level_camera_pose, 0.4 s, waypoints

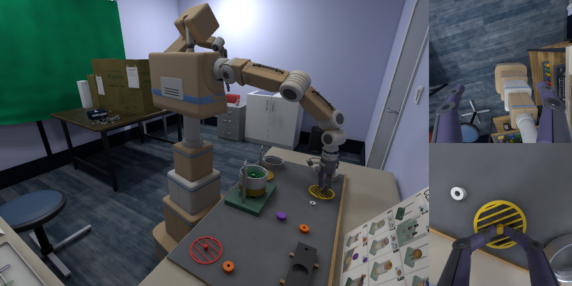R 470 545 791, 0 100 0, 10 0 99, 8, tips 0 -14 145, 0 11 146. L 45 237 1600, 0 100 0, 71 0 -70, 126, tips 0 75 146, 0 -74 147. Base. Camera 590, 0 38 92, 100 0 0
R617636448500600500510500599008t500500500i500500500 L511559650500600500571500430126t500500500i500500500 B500500500

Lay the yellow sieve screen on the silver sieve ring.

R602624445500600500529500596000t500512495i500482492
